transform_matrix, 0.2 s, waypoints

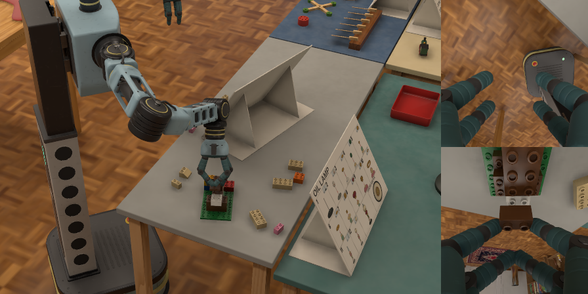R 278 -466 123, -19 -46 -87, 91 -42 3, 25, tips 19 -19 130, 19 22 131, -19 5 126, -19 -5 126. L 392 249 311, 0 0 -100, -18 -98 0, 44, tips 18 30 131, 19 -30 131, -19 -30 131, -19 30 131. Base. Camera -277 -1874 1429, 30 73 -61, 93 -37 1
right matrix: 0.381 0.906 -0.185 0.278 0.781 -0.423 -0.460 -0.466 -0.495 0.031 -0.869 0.123; gripper: 0.025; thumb: 0.019 -0.019 0.130; index: 0.019 0.022 0.131; middle: -0.019 0.005 0.126; ring: -0.019 -0.005 0.126
left matrix: 0.983 -0.183 0.001 0.392 -0.183 -0.983 0.004 0.249 0.000 -0.005 -1.000 0.311; gripper: 0.044; thumb: 0.018 0.030 0.131; index: 0.019 -0.030 0.131; middle: -0.019 -0.030 0.131; ring: -0.019 0.030 0.131
base: 0.000 0.000 0.000

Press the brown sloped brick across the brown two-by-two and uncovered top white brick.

right matrix: 0.372 0.910 -0.184 0.280 0.778 -0.414 -0.472 -0.472 -0.505 0.033 -0.862 0.105; gripper: 0.010; thumb: 0.019 0.007 0.118; index: 0.019 -0.017 0.109; middle: -0.019 -0.015 0.113; ring: -0.019 0.015 0.113
left matrix: 0.983 -0.183 0.001 0.392 -0.183 -0.983 0.004 0.250 0.001 -0.004 -1.000 0.311; ring: -0.019 0.029 0.131
